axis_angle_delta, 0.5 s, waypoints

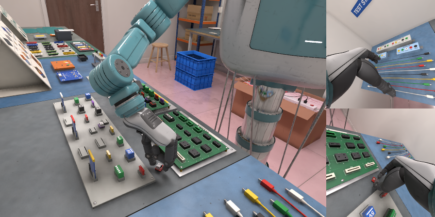R 459 -223 19, -2 4 -100, 13 99 4, 9, tips 15 30 124, 15 64 125, 7 44 71. L 491 113 307, 0 0 -100, -100 0 0, 96, tips 15 12 123, 21 -106 124, 4 -106 125. Base. Camera 801 -83 356, -82 -33 -47, -40 91 5

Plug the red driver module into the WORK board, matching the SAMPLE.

right position: 0.0 -0.1 3.7; rotation: -0.01 -0.01 -1.00 16.5; gripper: 0.9; thumb: 0.0 0.0 0.0; index: 0.0 0.0 0.0; middle: 0.0 0.0 0.2
left position: 0.0 0.0 0.0
base: 0.0 0.0 0.0
